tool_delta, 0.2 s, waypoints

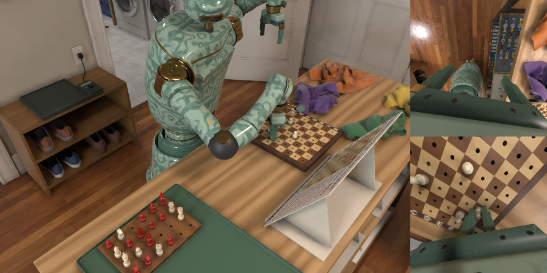R 229 817 984, 0 100 0, 3 0 -100, 16. L 295 684 1559, 0 100 0, 56 -1 -83, 110. Base. Camera 1630, -2 64 77, 100 3 0

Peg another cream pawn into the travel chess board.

R499499501500500499515 L500500500
